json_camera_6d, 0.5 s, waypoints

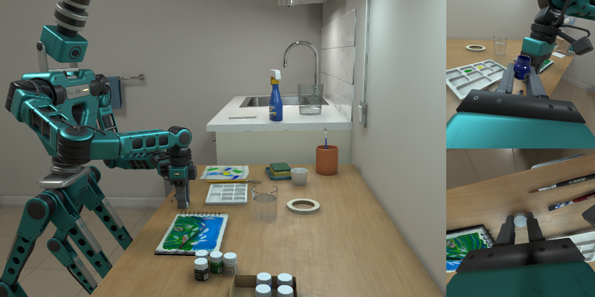R -123 167 1175, 4 97 24, 15 -24 96, 28. L -131 82 1252, 51 18 -84, -86 16 -48, 28. Camera 451, -5 -97 -24
{"right": {"position": [-0.123, 0.167, 1.175], "rotation": [-0.987, 0.006, 0.159, 0.153, -0.244, 0.958], "gripper": 0.028}, "left": {"position": [-0.131, 0.082, 1.252], "rotation": [-0.046, -0.970, -0.239, -0.860, 0.159, -0.484], "gripper": 0.028}}

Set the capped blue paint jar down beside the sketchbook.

{"right": {"position": [-0.124, 0.144, 1.171], "rotation": [-0.993, 0.018, 0.113, 0.105, -0.243, 0.964], "gripper": 0.023}, "left": {"position": [-0.131, 0.082, 1.252], "rotation": [-0.046, -0.970, -0.239, -0.871, 0.155, -0.466], "gripper": 0.000}}
